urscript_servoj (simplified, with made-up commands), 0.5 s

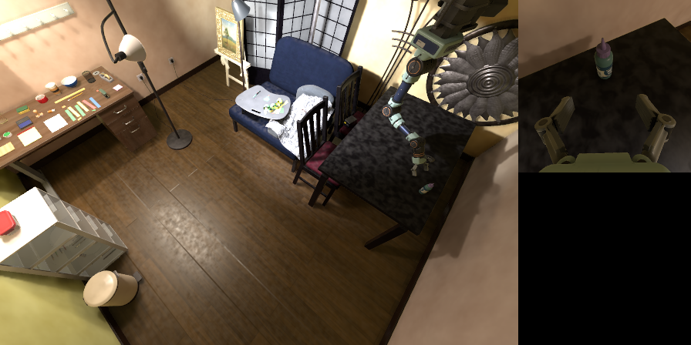R joints 92 -6 94 0 -43 0, -14 -467 875, -2 -70 -71, -100 3 0, 96. Torso joints 481. Base. Camera -1405 -708 2246, 21 47 -86, 91 -42 -1
servoj([1.6029, -0.1009, 1.6378, 0.0008, -0.7546, 0.0006])
rq_move(0)
set_torso([0.481])
set_base([0.000, 0.000, 0.0000])

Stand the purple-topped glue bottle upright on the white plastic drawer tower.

servoj([1.6042, -0.1010, 1.6378, 0.0058, -0.7542, -0.0039])
set_base([0.001, -0.001, 0.0144])
